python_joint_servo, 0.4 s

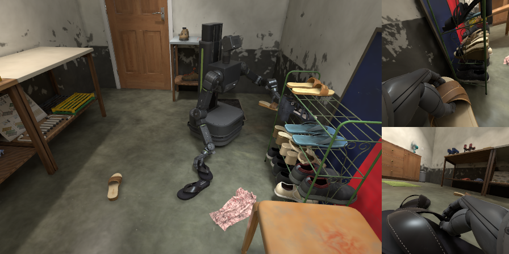R joints -15 13 10 57 -69 -60 167, 228 -548 49, 38 -59 -72, -47 -79 40, 1, tips 13 37 103, 18 52 105, 4 49 105, -11 45 103, -24 47 92. L joints 21 55 -27 128 48 -65 49, 465 174 402, 2 -35 -94, -99 12 -7, 30, tips 13 -19 103, 18 -65 105, 3 -58 104, -11 -59 101, -23 -69 91. Torso joints 185. Base. Camera 961 -1486 1166, -56 64 -53, 75 66 1
right.servo_j([-0.259, 0.232, 0.175, 1.000, -1.209, -1.053, 2.916])
right.gripper.move(0.001)
right.move_thumb(0.013, 0.037, 0.103)
right.move_index(0.018, 0.052, 0.105)
right.move_middle(0.004, 0.049, 0.105)
right.move_ring(-0.011, 0.045, 0.103)
right.move_little(-0.024, 0.047, 0.092)
left.servo_j([0.370, 0.956, -0.477, 2.239, 0.838, -1.141, 0.853])
left.gripper.move(0.030)
left.move_thumb(0.013, -0.019, 0.103)
left.move_index(0.018, -0.065, 0.105)
left.move_middle(0.003, -0.058, 0.104)
left.move_ring(-0.011, -0.059, 0.101)
left.move_little(-0.023, -0.069, 0.091)
torso.move(0.185)
base.move(0.000, 0.000, 0.000)

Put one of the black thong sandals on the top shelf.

right.servo_j([-0.335, 0.223, 0.209, 1.178, -1.154, -1.075, 2.798])
right.gripper.move(0.000)
right.move_thumb(0.014, 0.046, 0.100)
right.move_index(0.017, 0.047, 0.103)
right.move_middle(0.004, 0.046, 0.103)
left.servo_j([0.373, 0.957, -0.477, 2.239, 0.841, -1.145, 0.853])
left.gripper.move(0.015)
left.move_thumb(0.013, -0.026, 0.103)
left.move_index(0.018, -0.061, 0.104)
left.move_ring(-0.010, -0.056, 0.101)
left.move_little(-0.022, -0.068, 0.092)
